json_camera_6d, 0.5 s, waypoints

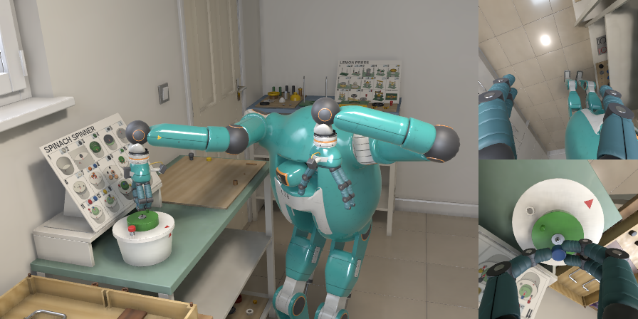R -299 146 1488, -2 96 29, 48 26 -84, 14, tips 0 -17 130, 12 13 130, -12 15 131. L 231 99 1319, 5 94 33, -76 -18 62, 126, tips 0 75 145, 12 -74 147, -12 -74 147. Base. Camera 775, -5 -94 -33
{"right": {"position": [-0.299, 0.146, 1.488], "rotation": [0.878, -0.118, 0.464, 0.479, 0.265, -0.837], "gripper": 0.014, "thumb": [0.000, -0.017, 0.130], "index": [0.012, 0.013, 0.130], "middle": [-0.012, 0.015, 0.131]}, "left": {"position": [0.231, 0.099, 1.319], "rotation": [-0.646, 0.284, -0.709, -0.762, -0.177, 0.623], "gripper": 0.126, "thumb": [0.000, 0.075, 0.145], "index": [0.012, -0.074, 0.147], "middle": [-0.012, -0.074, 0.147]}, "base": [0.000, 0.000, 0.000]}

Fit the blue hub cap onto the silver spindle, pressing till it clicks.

{"right": {"position": [-0.297, 0.164, 1.497], "rotation": [0.878, -0.119, 0.464, 0.479, 0.265, -0.837], "gripper": 0.000, "thumb": [0.000, -0.012, 0.128], "index": [0.012, 0.008, 0.127], "middle": [-0.012, 0.010, 0.129]}, "left": {"position": [0.231, 0.099, 1.319], "rotation": [-0.646, 0.284, -0.709, -0.762, -0.177, 0.623], "gripper": 0.126, "thumb": [0.000, 0.075, 0.145], "index": [0.012, -0.074, 0.147], "middle": [-0.012, -0.074, 0.147]}, "base": [0.000, 0.000, 0.000]}
